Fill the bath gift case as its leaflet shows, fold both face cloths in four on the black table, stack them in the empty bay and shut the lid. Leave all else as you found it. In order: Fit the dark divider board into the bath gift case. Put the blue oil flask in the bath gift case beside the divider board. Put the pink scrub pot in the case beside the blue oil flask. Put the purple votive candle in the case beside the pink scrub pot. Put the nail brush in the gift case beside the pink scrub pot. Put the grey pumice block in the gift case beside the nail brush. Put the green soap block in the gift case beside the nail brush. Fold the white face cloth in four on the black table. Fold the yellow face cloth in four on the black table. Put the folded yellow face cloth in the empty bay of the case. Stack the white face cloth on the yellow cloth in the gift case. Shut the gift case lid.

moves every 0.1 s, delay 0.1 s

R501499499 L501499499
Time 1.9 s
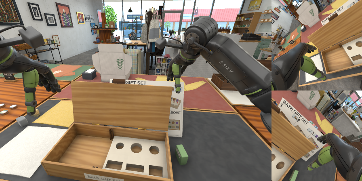C527 R540553369500600499497501600096t515488623i521606624m504606625r487607622l472604602e591547304 L436546328500600500503500400096t515512623i521394624m504394625r487393622l472396602e381534266 E499527

R501497499 L501497499
R501491499e500493500 L501492499e500493500
R500484498e500485500 L501484499e500485500
R500477498e499479500 L501477499e500480501
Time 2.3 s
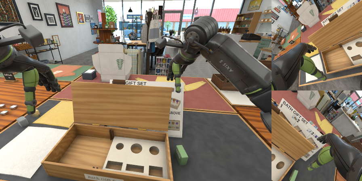C527 R540553369500600499497501600096t515488623i521606624m504606625r487607622l472604602e591546304 L436546328500600500503500400096t515512623i521394624m504394625r487393622l472396602e382534266 E499527

R501474499e498477500 L500473498e501478501
R501475499e498478500 L500475498e501478501
R501479499e500480500 L501479499e500480501
R501479499e500480500 L501479499e500479501
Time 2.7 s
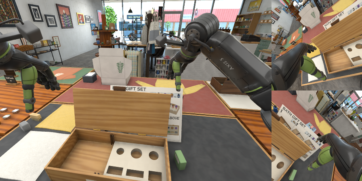C527 R540552369500600499497501600096t515488623i521606624m504606625r487607622l472604602e591547304 L436545328500600500503500400096t515512623i521394624m504394625r487393622l472396602e382535266 E499527

R501477499e500479500 L501477499e500478500
R501478498e500479500 L501478499e500479500
R500479498e500480500 L501478498e500480501
R501479499e500480500 L500478498e500480501
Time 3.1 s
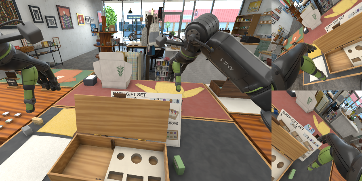C527 R540552369500600499497501600096t515488623i521606624m504606625r487607622l472604602e591546304 L436545328500600500503500400096t515512623i521394624m504394625r487393622l472396602e382533266 E499527

R501478499e499480500 L500478499e500479500
R501481499e500481500 L501481499e500481500
R500487498e501486500 L501487499e499484500
R501494498 L501494499
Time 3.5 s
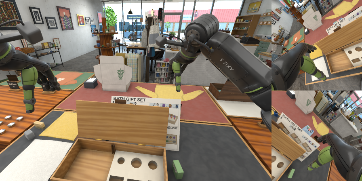C527 R540553369500600499497501600096t515488623i521606624m504606625r487607622l472604602e591546304 L436546328500600500503500400096t515512623i521394624m504394625r487393622l472396602e382534266 E499527

hold
hold
hold
hold
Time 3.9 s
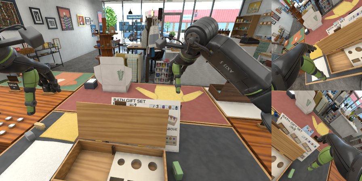C527 R540553369500600499497501600096t515488623i521606624m504606625r487607622l472604602e591547304 L436546328500600499503499400096t515512623i521394624m504394625r487393622l472396602e381534266 E499527

E500502
E502517
E504541
E505560
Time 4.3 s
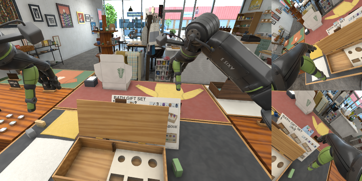C531 R541552369500600499497501600096t515488623i521606624m504606625r487607622l472604602e592545304 L437545329500600500503500400096t515512623i521394624m504394625r487393622l472396602e382532267 E499531

E505560
hold
hold
hold
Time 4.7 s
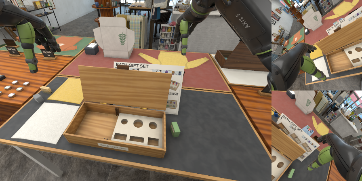C543 R544548370500600499499501600096t515488623i521606624m504606625r487607622l472604602e593541304 L439541332500600500501500400096t515512623i521394624m504394625r487393622l472396602e382528271 E500543

hold
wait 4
Lr500504501
Li501500500m501500500r500524499l501512505
Li502500500m502500500r501558481l504543504
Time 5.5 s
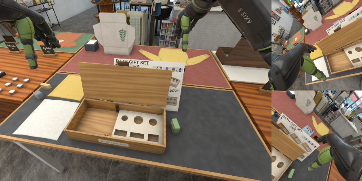C543 R544547370500600499499501600096t515488623i521606624m504606625r487607622l472604602e593541304 L439540332500600500501500400096t515512623i521394624m504394625r487400622l472398603e382528271 E500543

Lr502560455l507563481
Li502500500r503539449l506551456
Ll503523456
Lr501501488
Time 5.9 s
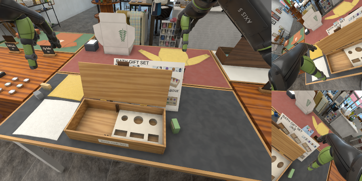C543 R544547370500600499499501600096t515488623i521606624m504606625r487607622l472604602e593541304 L439540332500600500501500400096t515512623i524395624m506394625r490460572l479463569e382528271 E500543

Ll500500494
Lr500500496l500499497
Rr500497501
Ri501500500m501500500r500476499l501488505
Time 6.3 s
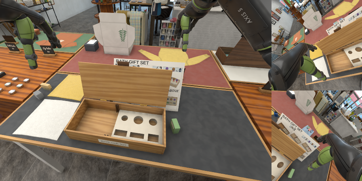C543 R544547370500600499499501600096t515488623i521606624m504606625r487605622l472604602e593541304 L439540332500600500501500400096t515512623i524395624m506394625r490460566l478461560e382528271 E500543

Ri502500500m502500500r501442481l505457504
Rr502439455l507437481
Ri502500500r502461450l505449456
Rl503476457
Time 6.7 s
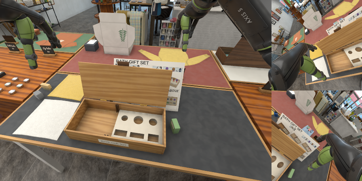C543 R544547370500600499499501600096t515488623i523605624m506606625r489541582l478541587e593541304 L439540332500600500501500400096t515512623i524395624m506394625r490460566l478461560e382528271 E500543

Rr501499488
Rl500501491
Rr501500498 B501501500
Rr500500498l500501497 B505506498
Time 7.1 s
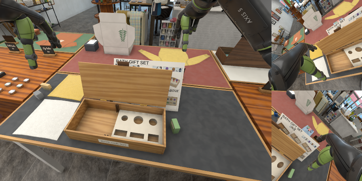C543 R544547370500600499499501600096t515488623i524605624m506606625r490540570l478538561e593541304 L439540332500600500501500400096t515512623i524395624m506394625r490460566l478461560e382528271 E500543

Rr500501496 L500499499 B511515494
B519525490
Rr500500498 B526534487
B532542484
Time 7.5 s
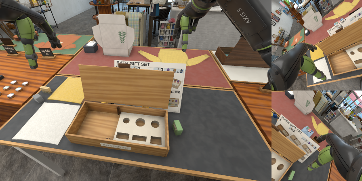C543 R543547371499600500499500600096t515488623i524605624m506606625r490540566l478539559e591541306 L438540332499600500501500400096t515512623i524395624m506394625r490460566l478461560e380528272 E500543

B535547482
B538550481
B539551480
B539550480
